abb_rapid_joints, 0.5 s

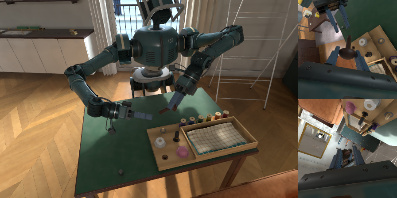R joints 77 57 -78 82 -27 55 59, 557 -177 202, 21 94 -28, -76 -2 -65, 32. L joints 113 17 -107 82 117 -42 99, 556 -75 235, 29 -60 -74, -55 53 -65, 45. Torso joints 288. Base. Camera 1037 -274 666, -78 16 -61, 23 97 -3
T_ROB_R: MoveAbsJ [76.7,56.7,-78.0,81.8,-27.0,54.9,59.1], vmax, fine, tool0;
T_ROB_R: g_MoveTo 31.7;
T_ROB_L: MoveAbsJ [112.6,16.9,-106.9,81.5,117.3,-42.1,98.7], vmax, fine, tool0;
T_ROB_L: g_MoveTo 45.2;
Set_torso [287.8];
Set_base [0.0,0.0,0.0];

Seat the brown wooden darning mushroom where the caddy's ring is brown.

T_ROB_R: MoveAbsJ [85.8,51.3,-82.7,72.0,-40.6,66.8,57.4], vmax, fine, tool0;
T_ROB_L: MoveAbsJ [109.6,10.6,-105.7,72.6,114.2,-48.6,81.2], vmax, fine, tool0;
T_ROB_L: g_MoveTo 39.8;
Set_base [0.0,-0.1,0.0];
